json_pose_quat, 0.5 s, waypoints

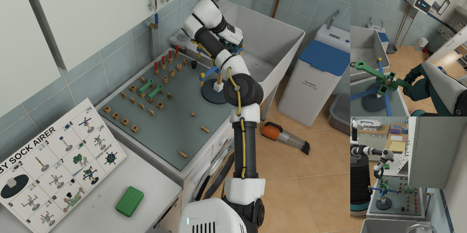R 275 -767 1168, 5 -12 -99, -91 -42 1, 9, tips 14 33 125, 24 58 126, 6 58 126, -10 43 56, -22 41 51. Base. Camera 97 148 1901, 25 -56 -79, -91 -40 0
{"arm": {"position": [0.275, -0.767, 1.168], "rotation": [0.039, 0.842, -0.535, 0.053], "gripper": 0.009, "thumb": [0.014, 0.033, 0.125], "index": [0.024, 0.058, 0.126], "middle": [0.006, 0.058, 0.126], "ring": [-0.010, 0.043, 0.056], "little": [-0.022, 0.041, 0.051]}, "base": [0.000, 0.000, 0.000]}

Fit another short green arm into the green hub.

{"arm": {"position": [0.276, -0.767, 1.152], "rotation": [0.044, 0.836, -0.544, 0.049], "gripper": 0.000, "thumb": [0.015, 0.045, 0.121], "index": [0.023, 0.053, 0.123], "middle": [0.006, 0.051, 0.123], "ring": [-0.011, 0.042, 0.056], "little": [-0.021, 0.041, 0.052]}}
